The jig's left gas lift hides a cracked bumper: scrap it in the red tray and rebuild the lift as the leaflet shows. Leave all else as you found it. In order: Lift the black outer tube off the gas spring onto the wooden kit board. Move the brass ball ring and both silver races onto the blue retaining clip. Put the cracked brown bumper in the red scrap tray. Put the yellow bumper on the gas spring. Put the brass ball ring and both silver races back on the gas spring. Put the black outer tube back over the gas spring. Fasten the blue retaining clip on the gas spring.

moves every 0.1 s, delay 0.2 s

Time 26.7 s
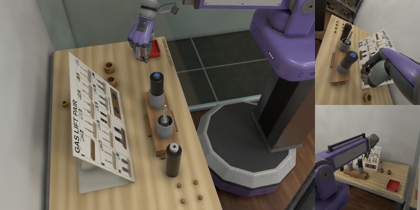C553 R490678445500600499460499408018t515530622i524563623m506563623r492529567l483531559e523628472

R497524557501512501500
R498528555501511501500
R499532552501510500500
R499534551501509500500
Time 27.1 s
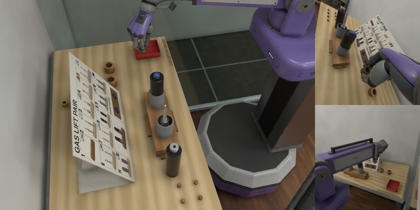C553 R487687467500600499446499416018t515530622i524563623m506563623r492529566l483531559e524635489

R500535550501509500500
R500536550501508500500
R500537549501508500500
R500538547501507500500
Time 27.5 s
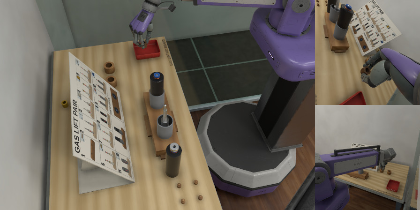C553 R487698485500600499437499422018t515530622i524563623m506563623r492529566l483531559e525646504

R500541544501507500500
R501543541501507500500
R501542531501505500500
R501538520501503500500
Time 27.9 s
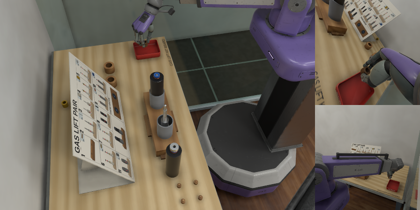C553 R487715507500600499429499430018t515530622i524563623m506563623r492529566l483531559e526659519

R500528509
R500516503
R501507500
Rt500505499i500498500r500501499
